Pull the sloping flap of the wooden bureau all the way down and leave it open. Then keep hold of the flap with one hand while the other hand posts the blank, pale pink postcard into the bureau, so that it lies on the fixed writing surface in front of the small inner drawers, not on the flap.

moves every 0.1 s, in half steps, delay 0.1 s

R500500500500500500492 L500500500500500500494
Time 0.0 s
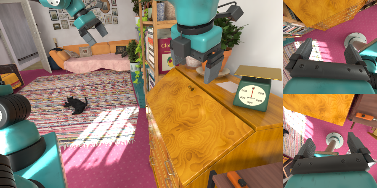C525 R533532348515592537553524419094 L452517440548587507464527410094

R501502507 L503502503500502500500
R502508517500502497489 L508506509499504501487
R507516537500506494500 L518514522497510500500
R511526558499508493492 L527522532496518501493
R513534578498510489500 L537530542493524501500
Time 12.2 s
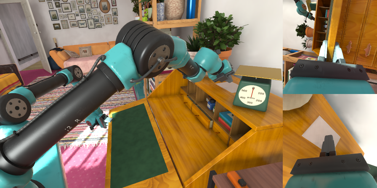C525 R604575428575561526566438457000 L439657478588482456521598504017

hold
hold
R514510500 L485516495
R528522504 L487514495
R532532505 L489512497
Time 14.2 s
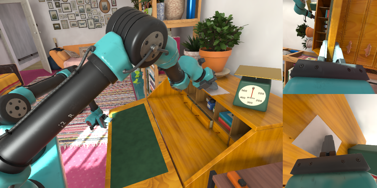C525 R585582425578561514560432458000 L439657478588482456521598504017

R484510498
hold
hold
R497498500
R497488500499500501510
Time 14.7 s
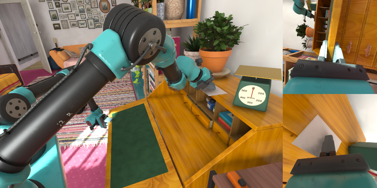C525 R584582425578561513560431459000 L439657478588482456521598504017

R494482500496500496500
R487484498492498488519
R476484498487494477500
R465482495483492467509
R456486494480490461500
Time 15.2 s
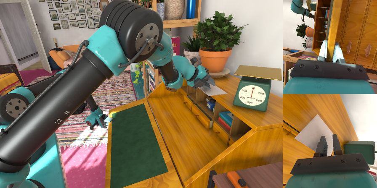C525 R579577424587548510549419469027 L439657478588482456522598504017

R455496496479490460500
R458510499477490458500
R463520499477490458500
R475530499479490460500
R486536500480492464500
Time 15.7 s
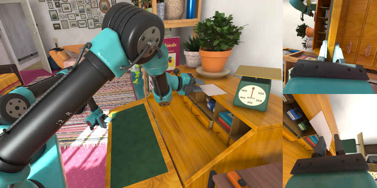C525 R568580423598514513515402491027 L439657478588482456521598504017

R494528500485494473500
R499520501489496483500
R500510500495498491500
hold
R500500500
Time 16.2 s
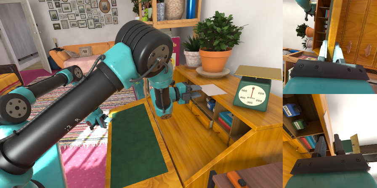C525 R567585423599501516501400500027 L439657478588482456521598504017

hold
R501500501500500500495
R507500502
R516500502500500500495
R525500504
R531500507
